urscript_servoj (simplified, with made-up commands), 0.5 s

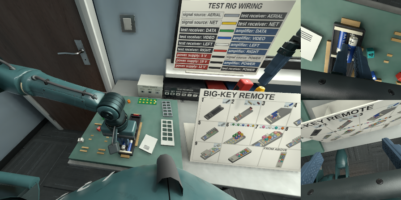R joints 125 63 -93 106 -65 112 -133, 379 -307 346, 1 1 -100, 0 -100 -1, 110. L joints 99 42 -114 133 83 -73 -90, 306 140 69, 0 0 -100, 1 100 0, 13. Torso joints 324. Base. Camera 111 10 497, 72 9 -68, 12 -99 0
right: servoj([2.1892, 1.1044, -1.6167, 1.8467, -1.1421, 1.9615, -2.3167])
right: rq_move(0)
left: servoj([1.7337, 0.7413, -1.9900, 2.3269, 1.4449, -1.2663, -1.5699])
left: rq_move(225)
set_torso([0.324])
set_base([0.000, 0.000, 0.0000])

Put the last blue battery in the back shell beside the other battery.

left: servoj([1.7170, 0.7328, -1.9981, 2.3235, 1.4225, -1.2587, -1.5576])
left: rq_move(235)
set_base([0.000, 0.000, 0.0002])
